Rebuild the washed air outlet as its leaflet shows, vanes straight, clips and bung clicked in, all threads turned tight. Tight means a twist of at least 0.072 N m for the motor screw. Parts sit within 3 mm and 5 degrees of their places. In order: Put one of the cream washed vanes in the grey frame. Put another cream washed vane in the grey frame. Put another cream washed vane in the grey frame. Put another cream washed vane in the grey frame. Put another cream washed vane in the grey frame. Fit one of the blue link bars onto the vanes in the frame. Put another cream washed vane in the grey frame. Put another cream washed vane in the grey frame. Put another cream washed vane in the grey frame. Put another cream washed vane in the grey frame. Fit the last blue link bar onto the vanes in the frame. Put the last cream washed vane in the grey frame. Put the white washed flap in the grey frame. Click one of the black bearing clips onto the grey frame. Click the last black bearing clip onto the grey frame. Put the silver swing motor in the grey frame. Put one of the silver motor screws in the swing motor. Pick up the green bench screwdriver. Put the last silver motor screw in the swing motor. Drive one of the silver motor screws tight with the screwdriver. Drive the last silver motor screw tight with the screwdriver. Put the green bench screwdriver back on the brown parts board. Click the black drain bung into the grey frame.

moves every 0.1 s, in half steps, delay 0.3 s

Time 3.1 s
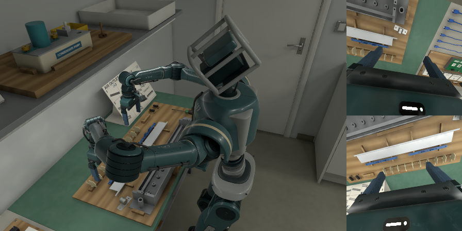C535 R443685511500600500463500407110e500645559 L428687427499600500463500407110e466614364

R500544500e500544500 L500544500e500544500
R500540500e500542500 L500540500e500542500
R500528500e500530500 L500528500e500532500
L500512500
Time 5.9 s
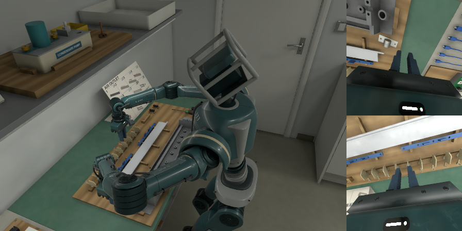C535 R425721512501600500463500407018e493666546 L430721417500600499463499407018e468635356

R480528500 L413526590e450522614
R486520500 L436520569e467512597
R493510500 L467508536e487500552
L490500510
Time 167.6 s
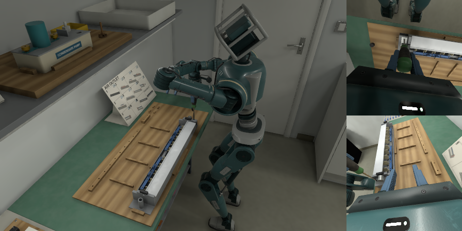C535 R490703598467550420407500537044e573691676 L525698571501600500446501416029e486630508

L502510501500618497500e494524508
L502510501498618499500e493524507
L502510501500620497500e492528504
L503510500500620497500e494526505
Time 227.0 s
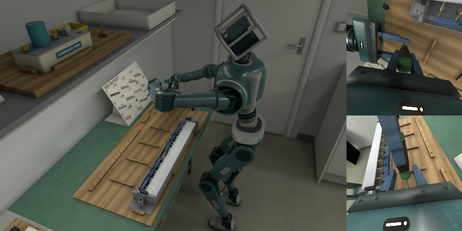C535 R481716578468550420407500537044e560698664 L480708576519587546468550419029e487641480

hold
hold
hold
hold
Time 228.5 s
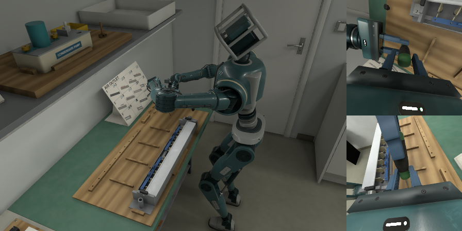C535 R482716578468550420407501537026e560698664 L479703574518587546469550419044e488640477

R562522544546434518500 L546530538494542515500e481490558
R569526552552428520500 L552546547494548515500
R570526557554426521500 L554550551493548517500
R567524558554424521500 L554550551493546517500
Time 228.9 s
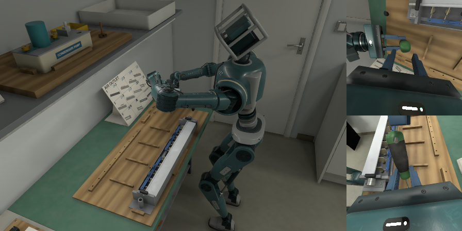C535 R487718582481560423402490517026e560695666 L482697573520588542456547423040e489638477

R566524559554424521500 L553550550494546515500
R565522564554426521500 L553550550494546515500e492504593
R564520573554426521500 L552550552494548515500
R563512584546434518500 L552548552494548518500
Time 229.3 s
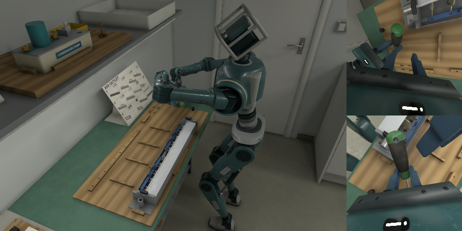C535 R502723593505585448412479458026e557686670 L493707584521593529426535442040e484638495

R562502591534448514500 L548548554494546518500
R559492596523464512500 L545552554493544517500
R551484601514482508500 L545554554491544516500e525522606
R545484606 L549552552491544516500e533518602
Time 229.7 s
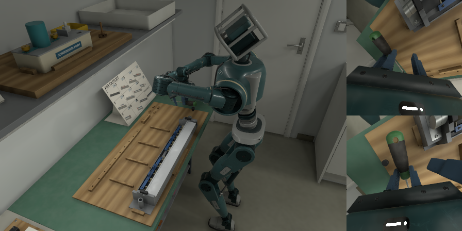C535 R515728610509599486447493416026e559678674 L505718594519597518407523472040e483640515

R544484607 L550548553493546517500e539524597
R543484602 L547546548494544515500e541526586
R540486595 L540538544495538514500e542524575
R532488579 L530530534497528510500e535518554
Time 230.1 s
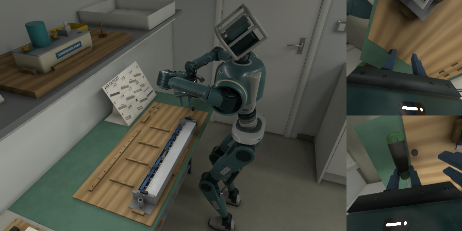C535 R526725631505600498462500408026e577672685 L515729606511599507401511504040e488645537

R522492555 L521520522497520508500
R511494530 L510510510
R503498512 L505504503500504500500
hold
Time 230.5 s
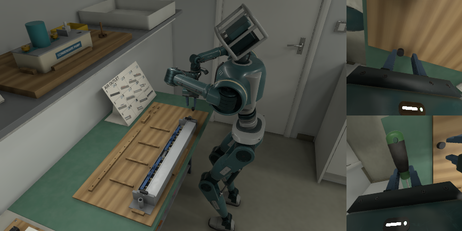C535 R535722653505600498461500408026e600666690 L525738616501600501406501533040e498651554

R500500500
hold
hold
L504508498
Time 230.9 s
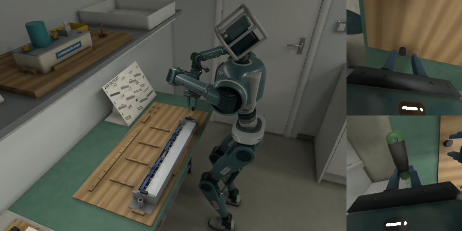C535 R536722655505600498461500408026e601665690 L526739617501600500407500537040e498651555

L507516497499502502500
L507522497
L503520500e498520499
L500516500e497524498
L500512500e495520494
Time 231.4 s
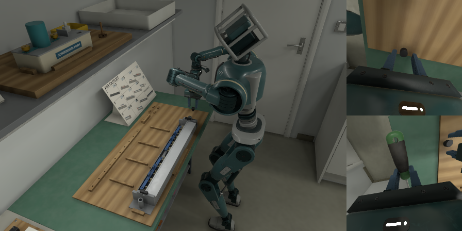C535 R536722655505600498461500408026e601665690 L527741617500600500407500538040e499652556

L500506500e497516498
Le498504499
hold
L500500500502500501460
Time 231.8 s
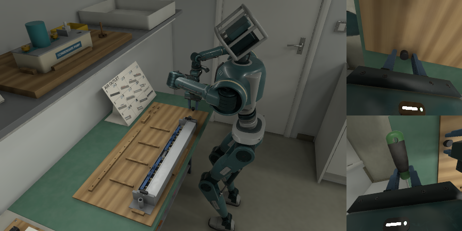C535 R536722655505600498461500408026e601666690 L527744617500600500407500537040e498656556

hold
L500500500
hold
hold
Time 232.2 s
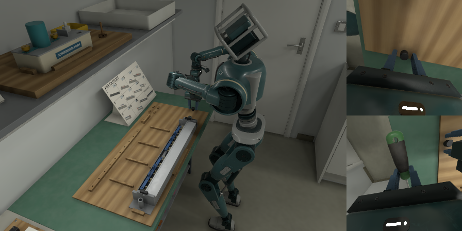C535 R536722655505600498461500408026e601665690 L527745617500600501407499537034e498657555

hold
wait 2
L500476500
L500448500
L498414499
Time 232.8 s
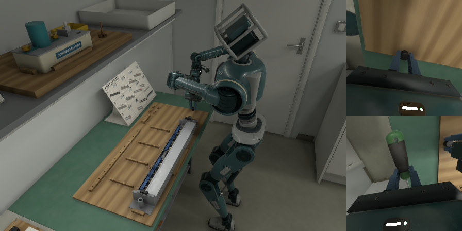C535 R536722655505600498461500408026e601665690 L527744617500600501407499537020e498657555

L496396495e491440479
R498502496 L488404469e482436460
R497502490 L477430436498500499500e468448435
R495504487 L466462407e459464414
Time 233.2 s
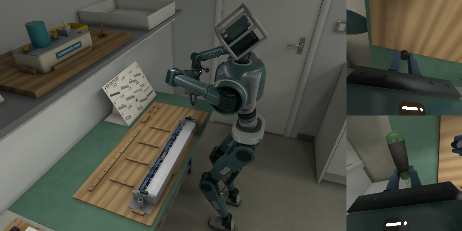C535 R536722655505600498461500408026e601665690 L527731617499600501407499537020e497651553

R493506483 L459488389e456476397
R492510480 L457500381e462484389
R492510477 L457502381e469488382
R490510473 L457502381e479492379
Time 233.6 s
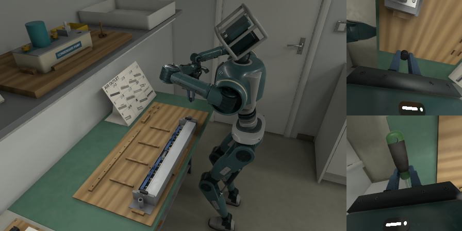C535 R535723653505600498461500408026e598666690 L520718598500600501407499538020e488639534

R487512471 L457502381e488494373
R486514468 L457502381e498500366
R486514465 L456502380e512504363
R486514465 L459502379e526508361
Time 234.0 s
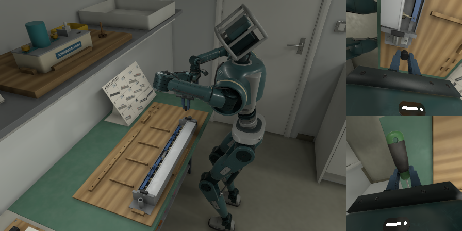C535 R533725647505600498461500408026e593668689 L511718573500600501407499537020e484636508

R486514465 L457502381e540512359
R487514466 L457502381e554522359
R486514465 L457502381e569528362
R486516465 L457502381e581544373
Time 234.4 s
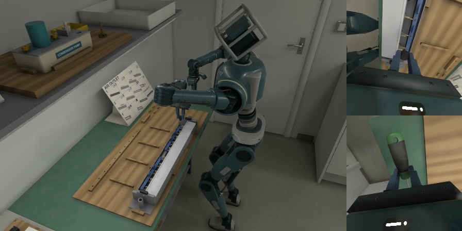C535 R530728641505600498461500408026e588671688 L503718551500600501407499537020e486637485

R487516466 L456502383498500499500e591560383
R486514468 L457502381
R486514465 L456502380
R486514465 L456502380
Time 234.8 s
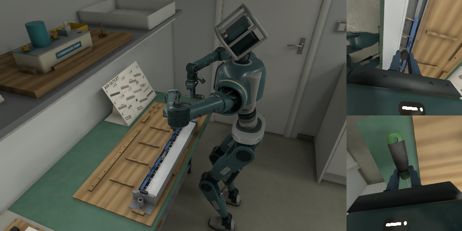C535 R527732633505600498461500408026e580674686 L494718526500600501407499537020e501644456

R486514465 L456502380
R486514465 L456502380
R486514465 L456502380e562536478
R486514468 L456502380e549532486
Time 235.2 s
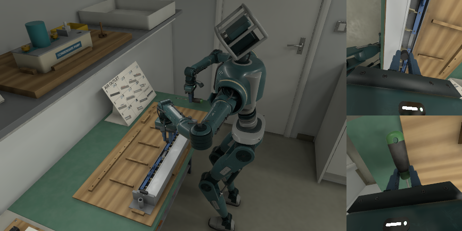C535 R524735625505600498461500408026e572678681 L484718497500600501407500537020e527658435

R487514466 L456502380
R487514466 L454500379
R486516468 L454502379
R487514471 L456502380e503504500
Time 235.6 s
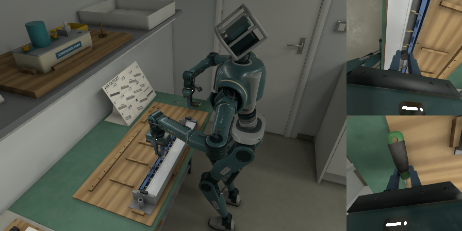C535 R521738619505600498461500408026e567680678 L476718475500600501407500537020e536664432

R489512475 L456502380e492498501
R494510481 L456500380e479492505
R495510487 L456504383
R496510492 L464522403
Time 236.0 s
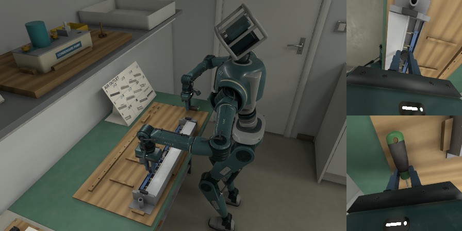C535 R518741612505600498461500408026e561683674 L466718450500600501407500537020e539665431

R498510496 L477542429
R500508500 L486544461
R500506500 L494536484
L498520496
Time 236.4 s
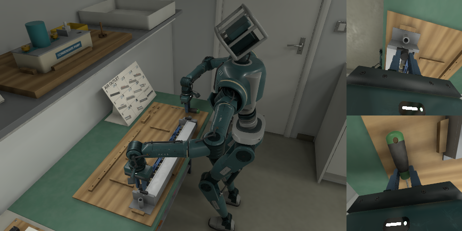C535 R517744609505600498461500408026e558685671 L459721428500600501407500537020e534663433

hold
hold
L501500498
hold
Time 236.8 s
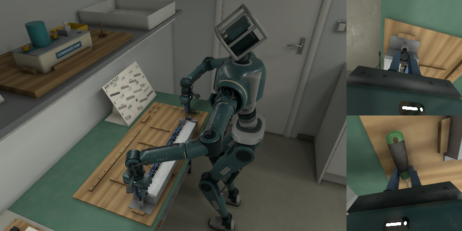C535 R517745609505600498461500408026e558686671 L457727425500600500407500537020e531661434

R500500500
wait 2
L500502500
R500504500 L499506502
R500506500 L499508502
R502506501 L497510500499498502500
R502504501 L497510500
R500504500 L500510500
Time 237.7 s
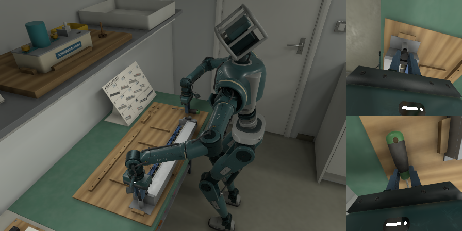C535 R517745609505600498461500408026e558686671 L457728425500600500407500537020e531661434

R500506500 L500510500
R500506500498500499500 L500510500
R500504500 L500506500
hold
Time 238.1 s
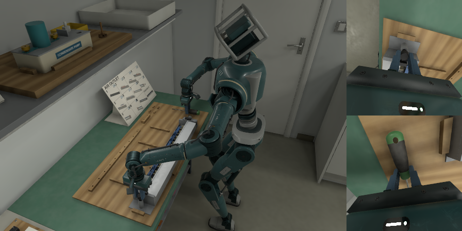C535 R517746609505600498461500408026e559687671 L457730425500600499407500536020e530661434

R498500499500500500518
hold
R500498500
hold
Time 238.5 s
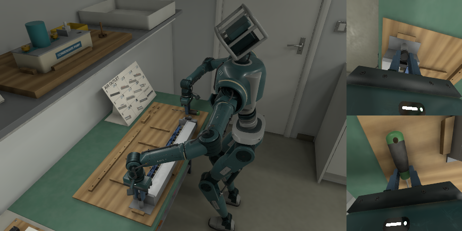C535 R518747609506600497461500408026e559687671 L457731425500600499407500537020e530661434

hold
hold
hold
hold
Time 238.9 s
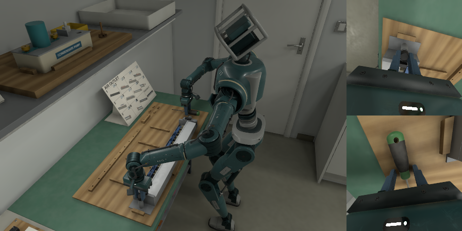C535 R518747609506600497461500408044e559687671 L457731425500600499407500537020e530661434

L500508500
L500514500
L501518498
L501522498
L501524498
L501526498
L501522498
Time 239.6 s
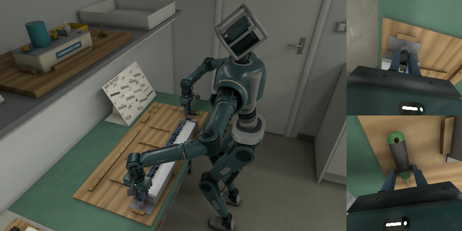C535 R518747609506600497461500408044e559687671 L457732425499600499407499536020e530661434

L501518498
L501510498
L501504498
L501502498
